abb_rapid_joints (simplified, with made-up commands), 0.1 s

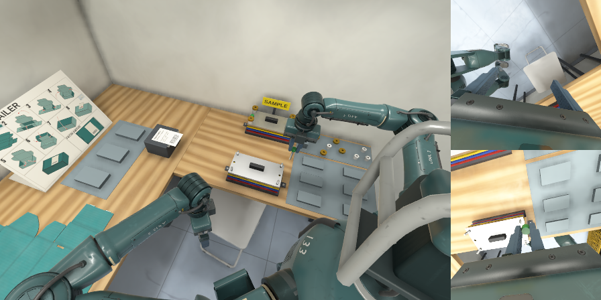R joints 100 46 -92 105 -83 94 -81, 451 -195 1018, 1 -1 -100, -65 -76 0, 17. L joints 118 62 -112 135 -78 83 -26, 320 221 998, 0 0 -100, 100 -10 0, 110. Torso joints 391. Base. Camera 67 263 1654, 58 -26 -77, -39 -92 2
T_ROB_R: MoveAbsJ [99.8,46.1,-91.6,104.6,-82.8,93.6,-80.6], v10, fine, tool0;
T_ROB_R: g_MoveTo 16.8;
T_ROB_L: MoveAbsJ [118.5,61.8,-112.2,134.6,-78.5,83.1,-26.1], v10, fine, tool0;
T_ROB_L: g_MoveTo 110.0;
Set_torso [391.1];
Set_base [0.0,0.0,0.0];

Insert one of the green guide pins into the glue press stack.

T_ROB_R: MoveAbsJ [99.2,42.3,-91.3,108.8,-82.5,92.0,-72.5], v300, fine, tool0;
T_ROB_R: g_MoveTo 12.7;
Set_base [0.0,0.1,0.0];
